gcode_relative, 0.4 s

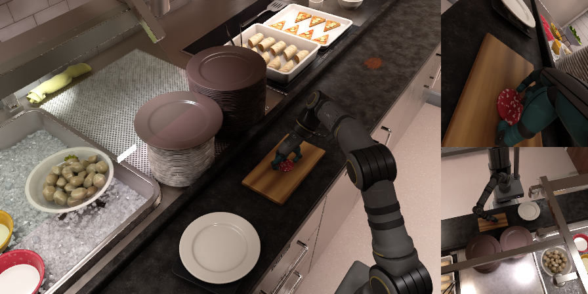R 469 -199 907, 1 0 -100, 42 91 0, 36, tips 12 6 94, 13 72 94, 5 36 62. Camera 81 559 1821, 46 -54 -70, -78 -62 -4

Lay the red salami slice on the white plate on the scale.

G91 G1 X0.0 Y0.0 Z0.0 A0.0 B0.0 C0.0 S28.3
M100 (thumb) 0.9 2.6 -1.6
M100 (index) 0.7 -2.8 -0.8
M100 (middle) 0.0 0.0 -1.1
